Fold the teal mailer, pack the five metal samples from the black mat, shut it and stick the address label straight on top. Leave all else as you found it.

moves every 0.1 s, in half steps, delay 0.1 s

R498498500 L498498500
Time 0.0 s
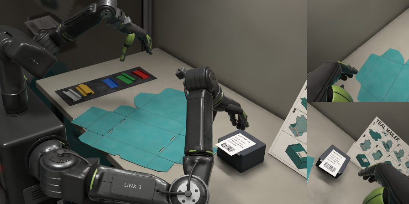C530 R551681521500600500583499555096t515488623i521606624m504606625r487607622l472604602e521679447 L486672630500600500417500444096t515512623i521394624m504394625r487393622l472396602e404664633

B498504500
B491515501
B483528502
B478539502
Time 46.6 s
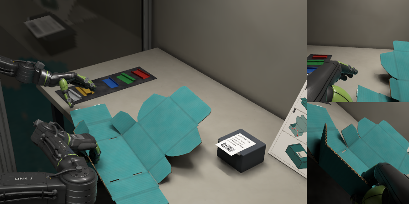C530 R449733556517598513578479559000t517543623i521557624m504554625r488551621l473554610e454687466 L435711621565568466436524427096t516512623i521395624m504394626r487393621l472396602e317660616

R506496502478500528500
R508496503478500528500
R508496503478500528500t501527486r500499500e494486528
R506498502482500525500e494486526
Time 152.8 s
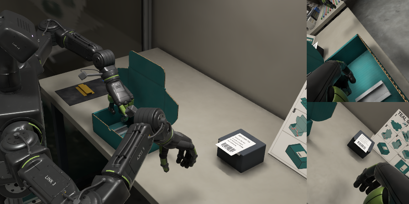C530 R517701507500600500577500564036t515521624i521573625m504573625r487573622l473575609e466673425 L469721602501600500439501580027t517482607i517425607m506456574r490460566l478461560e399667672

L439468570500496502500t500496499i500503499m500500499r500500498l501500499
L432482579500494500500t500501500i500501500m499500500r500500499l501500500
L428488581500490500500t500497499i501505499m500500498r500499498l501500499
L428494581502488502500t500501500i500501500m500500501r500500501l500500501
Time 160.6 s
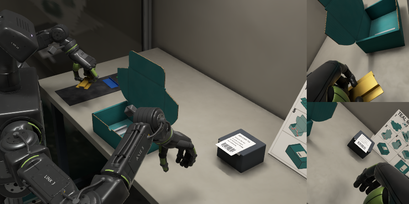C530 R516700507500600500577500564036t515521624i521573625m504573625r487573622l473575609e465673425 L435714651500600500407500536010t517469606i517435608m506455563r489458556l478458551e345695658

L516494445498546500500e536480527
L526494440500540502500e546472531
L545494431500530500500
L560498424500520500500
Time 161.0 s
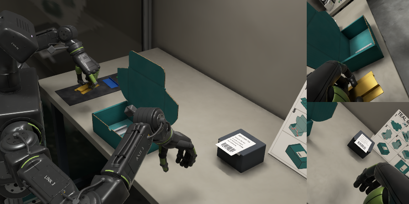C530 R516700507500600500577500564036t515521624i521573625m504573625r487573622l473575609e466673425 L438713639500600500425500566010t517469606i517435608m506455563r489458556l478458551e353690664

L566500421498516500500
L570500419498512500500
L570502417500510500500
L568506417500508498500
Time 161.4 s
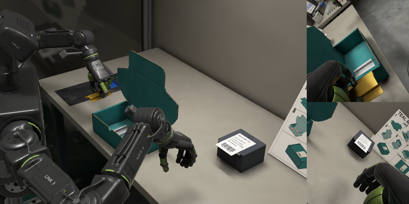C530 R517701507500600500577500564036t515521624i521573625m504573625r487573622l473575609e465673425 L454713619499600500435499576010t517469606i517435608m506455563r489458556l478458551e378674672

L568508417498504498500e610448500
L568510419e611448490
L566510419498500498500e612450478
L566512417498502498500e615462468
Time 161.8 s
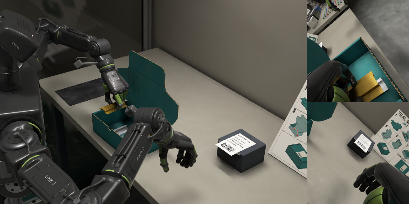C530 R517701507500600500577500564036t515521624i521573625m504573625r487573622l473575609e465673425 L467715604499600500438499579010t517469606i517435608m506455563r489458556l478458551e397665672

L566510417e613470458
L562508422
L538504453498500498500
L511500485
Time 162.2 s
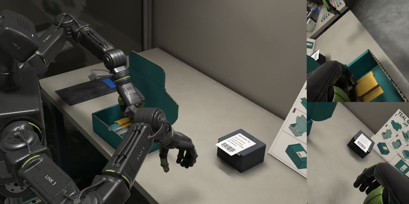C530 R517701507500600500577500564036t515521624i521573625m504573625r487573622l473575609e465673425 L483718584499600500439499580010t517469606i517435608m506455563r489458556l478458551e424657662

L500496500
hold
L500504502500500498500
L500538502
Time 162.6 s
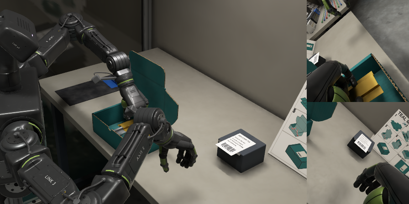C530 R517701507500600500577500564036t515521624i521573625m504573625r487573622l473575609e465673425 L483718584500600500439500580010t517469606i517435608m506455563r489458556l478458551e424658662

L498574502
L496582500e518526495
L498570500e519522493
L498550500
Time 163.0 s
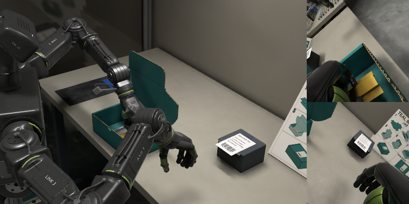C530 R517701507500600500577500564036t515521624i521573625m504573625r487573622l473575609e465673425 L483731584500600500439500580010t517469606i517435608m506455563r489458556l478458551e427662662

L496534502t500494498i501507497r500499500
L498516502t500498499i500502499
Lt500501500i500499500r500501500
L498498500t500504501i500497500r500501500
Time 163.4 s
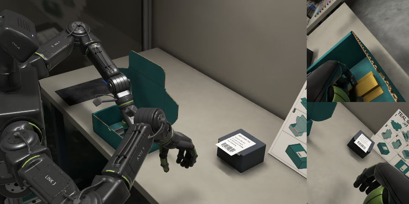C530 R517701507500600500577500564036t515521624i521573625m504573625r487573622l473575609e465673425 L483740584500600500439500580010t517470606i517434608m506455563r490457556l478458551e429666662

Lt499505501i499495500
Lt499507500i499495500m500501505r500501504l501502503
Lm500502507l501503505
Li500499500m500501507r500501507l500501503
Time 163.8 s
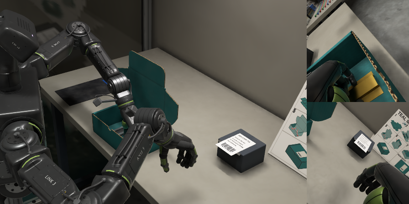C530 R517701507500600500577500564036t515521624i521573625m504573625r487573622l473575609e465673425 L483740584500600500439500580018t517475607i517430608m506456564r490459557l478458551e429666662

Lm500500506l500501505
Lt500499500r500500504
Lm500499503l501501504
Lr500500502
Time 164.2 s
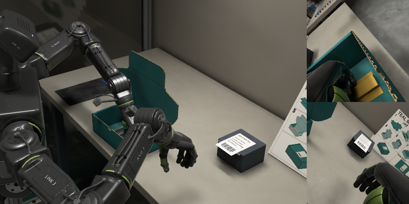C530 R517701507500600500577500564036t515521624i521573625m504573625r487573622l473575609e465673425 L483740584500600500439500580020t516478607i517429608m506457573r490460565l478461559e429666662

Lm500500501
hold
hold
L498498502
L496498502
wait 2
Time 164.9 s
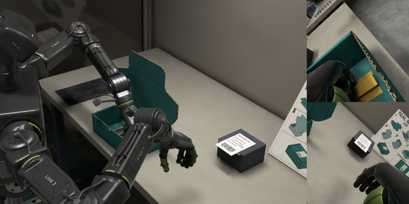C530 R517701507500600500577500564036t515521624i521573625m504573625r487573622l473575609e465673425 L483740584500600500439500580020t516477607i517429608m506457574r490460566l479461560e428666662

hold
L498480502
L498458500
L498428500
L496408504t501495500i501505500
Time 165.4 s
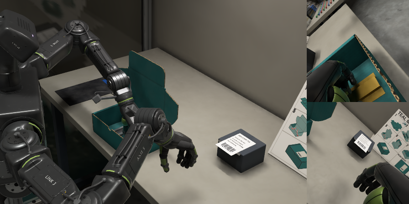C530 R517701507500600500577500564036t515521624i521573625m504573625r487573622l473575609e465673425 L483735584500600500439500580020t516477607i517429608m506457574r490460566l479461560e427664662

L483412519e461468511
L467432536500498502500i501505500e442480522
L452456557i500503500e419502532
L440476576500498500500t500499500
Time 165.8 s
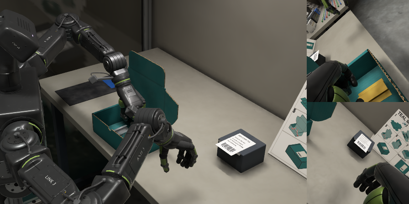C530 R517701507500600500577500564036t515521624i521573625m504573625r487573622l473575609e465673425 L480718588500600500439500579013t517473607i518433608m506457574r490460566l479461560e418658665

L434486583500498500500t500502500
L430490583t500499499i500504499m500500498r500500499l500499499
L430490583502496502500t500500499i500501500m500499500r501500500l500499500
L430490585502494502500t500499500i500499500m500500501r500500501
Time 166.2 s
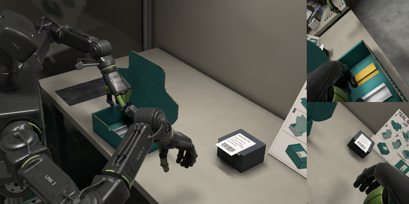C530 R517701507500600500577500564036t515521624i521573625m504573625r487573622l473575609e465673425 L464714607501600499438501578010t517472606i518437607m506457573r490460565l479461559e387669673

L430494585500492502500m500500501r500500501l500500501
L430496583500492502500
L430498583502488502500
L432500583502484502500e410564465
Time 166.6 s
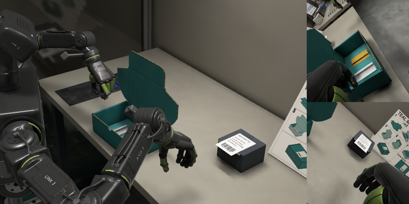C530 R517701507500600500577500564036t515521624i521573625m504573625r487573622l473575609e465673425 L448712626501600499433501574011t517471606i518435608m506456574r490460566l478461560e363682669

L446502586502478502500e430558465
L465506590502468502500e450542468
L493510596502456502500
L517514601500444502500
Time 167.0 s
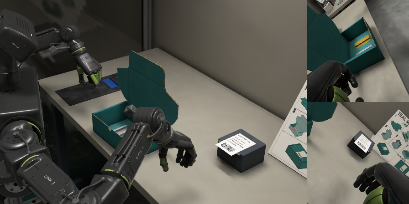C530 R516700507500600500577500564036t515521624i521573625m504573625r487573622l473575609e465672425 L438713644501600499419501559011t517471606i518435608m506456574r490460566l478461560e351692662

L529516602500438502500
L535516603502436500500e504494504
L537516603504436500500e509494509
L535516603502434500500e519484513
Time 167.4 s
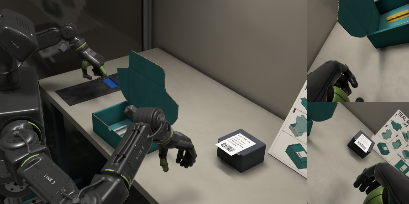C530 R516701507500600500577500564036t515521624i521573625m504573625r487573622l473575609e465672425 L443717664500600499403500522011t517471606i518435608m506456574r490460566l478461560e351691662

L535516603502434500500e525480516
L537516603502436500500
L537516601504436498500
L533516595504438498500
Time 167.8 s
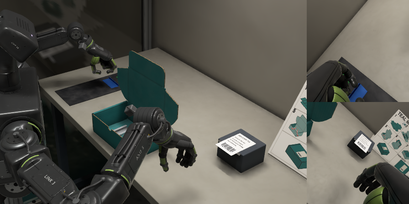C530 R517700507500600500577500564036t515521624i521573625m504573625r487573622l473575609e465673425 L450720686500600498403499474011t517471606i518435608m506456574r490460566l478461560e356687665

L522508558502462498500
L509500519502486500500
hold
hold
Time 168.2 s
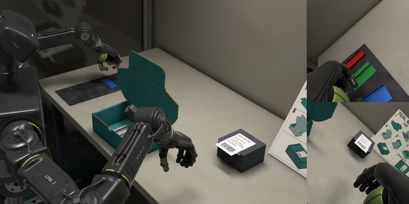C530 R517701507500600500577500564036t515521624i521573625m504573625r487573622l473575609e465673425 L455723700500600499415499447011t517471606i518435608m506456574r490460566l478461560e361683668

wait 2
L502498498
hold
L502498498
hold
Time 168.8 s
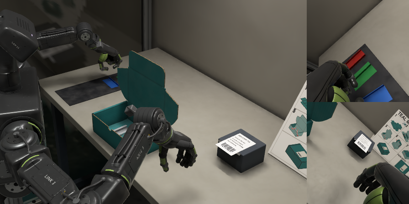C530 R517700507500600500577500564036t515521624i521573625m504573625r487573622l473575609e465673425 L455723700500600500415500447011t517471606i518435608m506456574r490460566l478461560e362683668

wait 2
L506528504
L511556509500502500500
L509560509
L508552507
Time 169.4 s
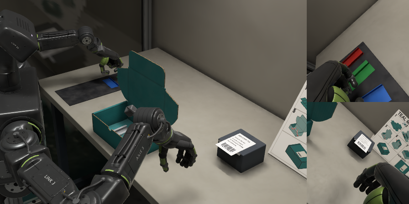C530 R517700507500600500577500564036t515521624i521573625m504573625r487573622l473575609e465673425 L457731701500600500415499448011t517471606i518435608m506456574r490460566l478461560e363682669

L504544502
L500534500
L500518498
L500504498
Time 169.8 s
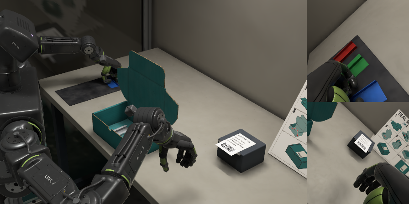C530 R517700507500600500577500564036t515521624i521573625m504573625r487573622l473575609e465673425 L457740702500600500415499448011t517471606i518435608m506456574r490460566l478461560e364681669

hold
hold
L500502500
L500506500
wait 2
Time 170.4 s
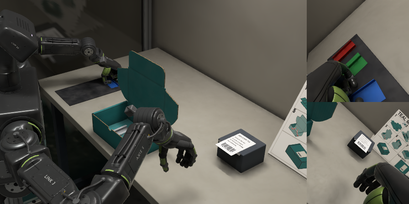C530 R516700507500600500577500564036t515521624i521573625m504573625r487573622l473575609e465673425 L457740702500600500415500448010t517471605i518435608m506456574r490460566l478461560e365681669

hold
L500502500t501500502
Lt500496501i500505500
hold
L500502500t500496500i500505500
Li501505500
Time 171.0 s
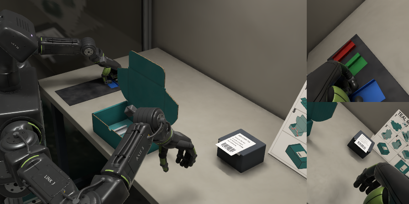C530 R516700507500600500577500564036t515521624i521573625m504573625r487573622l473575609e465673425 L457740702500600500415500448005t517468606i518439608m506457574r490460566l478461560e365681669

Li501505500
Lt500498501i500505500
Lt500497501i500505500
Lt500497501i500505500
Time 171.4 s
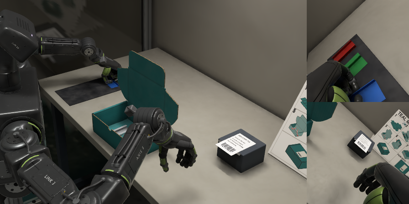C530 R517700507500600500577500564036t515521624i521573625m504573625r487573622l473575609e465673425 L458740702500600500415500448000t517465606i519444608m506457574r490460566l478461560e365681669

Lt500497501i500501500
Lt500497500
L498502498t500497500i500499499
Lt500497500
Lt500497501
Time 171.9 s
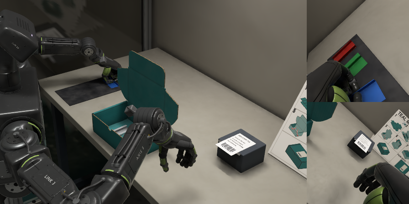C530 R517700507500600500577500564036t515521624i521573625m504573625r487573622l473575609e465673425 L457740702500600500415500448000t517459606i519445608m506457574r490460566l478461560e365681669

Lt500497501
Lt501499499i501503499r500500499l501500499
Lt501497497i501507497m500500497r500500497l501500497
L500500500t502494495i502509494
L500492500i501508495m500500497r500500497l501500497
L498484498t501492496m500500497r500500497
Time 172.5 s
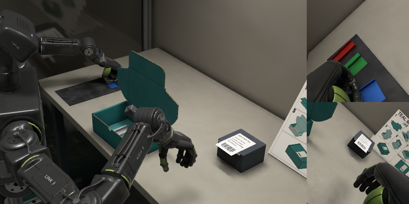C530 R517701507500600500577500564036t515521624i521573625m504573625r487573622l473575609e465673425 L458740702500600500415500448000t518459605i519446607m506456572r490460564l479460558e365681669

L500478498m500500497r500500497l500500498
L500474498m500500497r500500497l500500498
L500458498m500500497r500500497l500500498e498506498
L500446498e496510498
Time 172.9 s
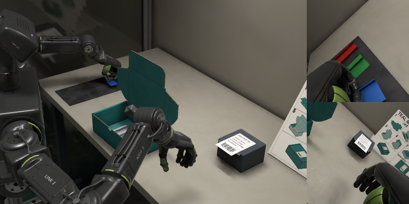C530 R517700507500600500577500564036t515521624i521573625m504573625r487573622l473575609e465673425 L457736702500600500415500448000t518459605i519446607m507456568r490460560l479460554e364682669

L500460498i502508495m500500497r500499498l500499498e500504500
hold
hold
L500498500i501509495m500499498r499499498l500499499
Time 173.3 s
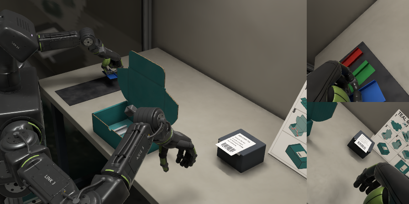C530 R517701507500600500577500564036t515521624i521573625m504573625r487573622l473575609e465673425 L457729702500600500415500448000t518458605i520446607m507456565r490459558l479459552e364682669

L502492496
L510464479500504500500
L517436459500508500500r500498499
L508440444500518500500
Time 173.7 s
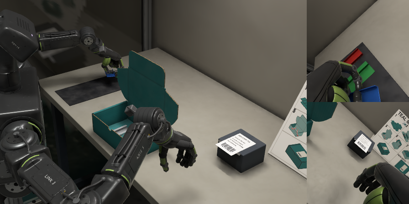C530 R517700507500600500577500564036t515521624i521573625m504573625r487573622l473575609e465673425 L458727700500600500414500449000t517459605i524447607m507455563r490459556l478459551e364682669

L493458435500530500500
L477476428500540500500
L467486425500548500500
L463490425500550500500e467526484
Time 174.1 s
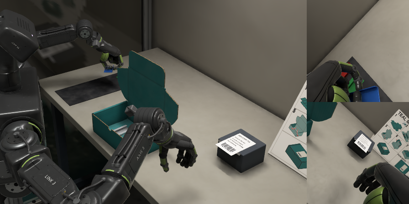C530 R517701507500600500577500564036t515521624i521573625m504573625r487573622l473575609e465673425 L457717686500600500405500468000t517458605i524448607m507455563r490457556l478458551e361683668

L466492423500550500500t503492496l500500499e475524486
L466492423498550502500e475522486
L466494423498550502500
L468492423498552500500
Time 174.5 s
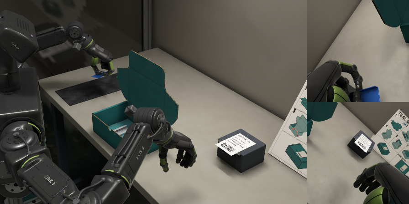C530 R517701507500600500577500564036t515521624i521573625m504573625r487573622l473575609e465673425 L449715670500600501400500505000t518458606i524447608m507455563r490457556l478458551e355689665

L466494423498552502500t503492495i496509494
L466492423500550502500
L468492423500550500500e500508498
L478492422498546500500e506506502
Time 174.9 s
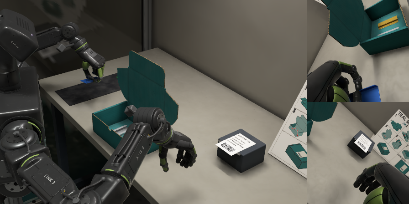C530 R517700507500600500577500564036t515521624i521573625m504573625r487573622l473575609e465673425 L441714651500600501412500547000t518458606i523447608m507455563r490457556l478458551e352691663

L492492423498542502500e517494511
L518496423498532502500
L542498421498524502500
L558500420498518500500
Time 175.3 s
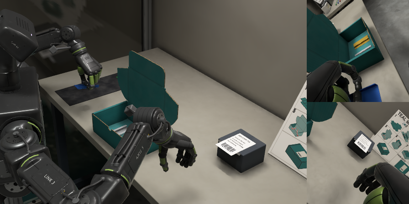C530 R516700507500600500577500564036t515521624i521573625m504573625r487573622l473575609e465672425 L440713636500600500427500568000t518458606i523448608m507455563r490457556l478458551e356689665

L568500421500512500500t504491495
L570504421500500500500
L568506421498488498500
L568512421498474498500
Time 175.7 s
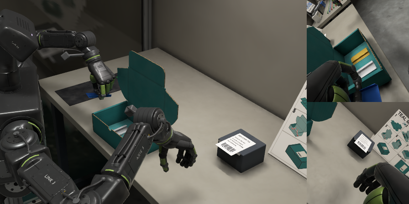C530 R517701507500600500577500564036t515521624i521573625m504573625r487573622l473575609e465672425 L456713617499600501432499573000t518459606i523448608m507455563r490457556l478458551e380672672

L566516421500462498500e604444498
L566516421500456498500e615438484
L562514426498458498500
L538508453498474498500
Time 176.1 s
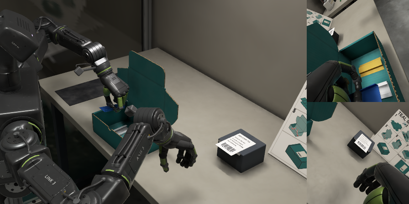C530 R517701507500600500577500564036t515521624i521573625m504573625r487573622l473575609e465673425 L470717600499600501415498552000t518459606i523447608m507455563r490457556l478458551e405660670

L513500483498490496500
hold
hold
hold
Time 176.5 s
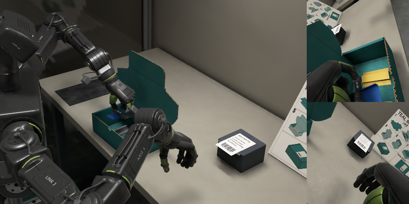C530 R517701507500600500577500564036t515521624i521573625m504573625r487573622l473575609e466673425 L474718596500600500411500545000t518459606i523447608m507455563r490457556l478458551e408659669

hold
hold
hold
hold
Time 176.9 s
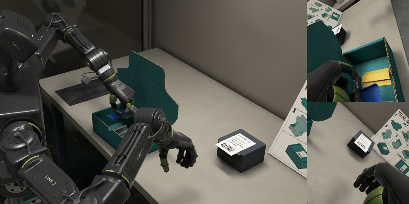C530 R517701507500600500577500564036t515521624i521573625m504573625r487573622l473575609e465673425 L474718596500600500411500545000t518459606i523447608m507455563r490457556l478458551e408659669

L498536502
L498572502
L498576500
L500562500
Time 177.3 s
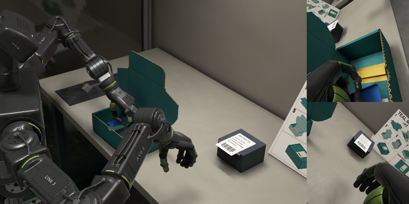C530 R517701507500600500577500564036t515521624i521573625m504573625r487573622l473575609e465673425 L474730596500600500411500545000t518459606i523447608m507455563r490457556l478458551e410665669

L498546500
L498532500t503493496i498508494e508508501
L498514500t501498499i498503498e504500500
Lt500501500i501499500
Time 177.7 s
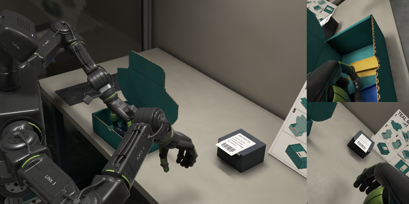C530 R517701507500600500577500564036t515521624i521573625m504573625r487573622l473575609e465672425 L474737596500600500411500545000t519459606i521447608m507455563r490457556l478458551e413667669

Lt500503500i503497500
Lt500506501i502495500
L498500500t499509502i499492500m500501505r500502504l500501503
Lt499509502i497494500m500502507
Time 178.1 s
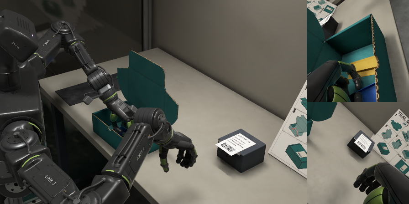C530 R517701507500600500577500564036t515521624i521573625m504573625r487573622l473575609e465673425 L474737596500600500411500545000t518463606i524443608m507455563r490457556l478459551e412668669

Lt499508501i496497500m500502507r500502507l501502506
Li496500500m500500506r500500504l501501503
Lr500500504
Lm500499503l500500502
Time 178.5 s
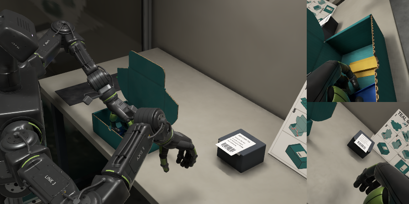C530 R517701507500600500577500564036t515521624i521573625m504573625r487573622l473575609e465673425 L474737596500600500411500545007t517470606i519439608m507457573r490459563l478461556e413668669

Lr500500502
Lt500501501r500500502
L498496502l501500502
L498482502t500500501r500501501
L500462500t500499500
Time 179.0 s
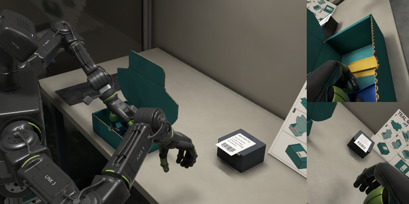C530 R517701507500600500577500564036t515521624i521573625m504573625r487573622l473575609e465673425 L474737596500600500411500545008t517471607i518439608m507457574r490459566l479461559e412667669

L498430502t500497500
L493410508500504500500t500504500i499493500
L480416523500512500500t500507501i499492499
L465436542500522500500
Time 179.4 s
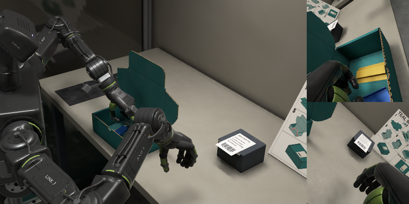C530 R517701507500600500577500564036t515521624i521573625m504573625r487573622l473575609e465673425 L473722598500600500412500547011t517471607i518435608m507456574r490460566l479461559e404662670

L447460562500534502500t499503499i499497500
L434476577500542502500
L430486581500538500500t500500499
L430490581500528500500
